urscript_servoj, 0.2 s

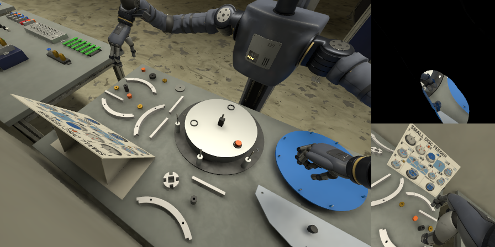R joints 42 69 -10 102 73 -90 9, 513 -442 208, -1 0 -100, 99 13 -1, 73, tips 15 2 124, 24 88 125, 6 92 125, -10 40 67, -22 39 60. L joints 86 66 -72 85 125 -108 -91, 449 358 178, 1 0 -100, 51 86 0, 33, tips 14 -23 124, 23 -71 125, 6 -71 125, -10 -40 66, -21 -39 60. Torso joints 603. Base. Camera 837 219 641, -45 -40 -80, -68 73 1
servoj([0.7308, 1.1988, -0.1666, 1.7811, 1.2723, -1.5687, 0.1499]) # right
rq_move(61) # right
set_thumb([0.015, 0.002, 0.124]) # right
set_index([0.024, 0.088, 0.125]) # right
set_middle([0.006, 0.092, 0.125]) # right
set_ring([-0.010, 0.040, 0.067]) # right
set_little([-0.022, 0.039, 0.060]) # right
servoj([1.4976, 1.1479, -1.2534, 1.4888, 2.1845, -1.8850, -1.5814]) # left
rq_move(168) # left
set_thumb([0.014, -0.023, 0.124]) # left
set_index([0.023, -0.071, 0.125]) # left
set_middle([0.006, -0.071, 0.125]) # left
set_ring([-0.010, -0.040, 0.066]) # left
set_little([-0.021, -0.039, 0.060]) # left
set_torso([0.603])
set_base([0.000, 0.000, 0.0000])

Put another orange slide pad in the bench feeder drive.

servoj([0.7617, 1.1195, -0.2185, 1.6491, 1.2952, -1.5225, -0.0829]) # right
rq_move(122) # right
set_thumb([0.015, 0.015, 0.124]) # right
set_index([0.024, 0.075, 0.125]) # right
set_middle([0.006, 0.080, 0.125]) # right
set_little([-0.021, 0.039, 0.060]) # right
servoj([1.4978, 1.1514, -1.2523, 1.4940, 2.1863, -1.8843, -1.5794]) # left
rq_move(166) # left
set_thumb([0.015, -0.023, 0.124]) # left
set_base([0.000, 0.000, -0.0002])
